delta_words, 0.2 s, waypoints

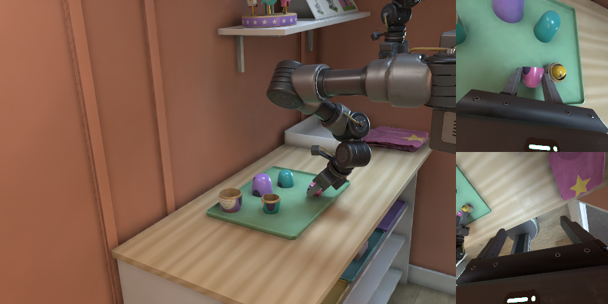R 553 311 1564, 0 100 0, 73 0 68, 110. L 243 598 1295, -39 73 56, 69 -17 70, 42. Camera 633, -2 34 94, 100 5 0

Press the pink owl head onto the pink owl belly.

R right 0 L left 2 up 7 near 2 tipnear 1 ccw 2 tipright 2 close 13
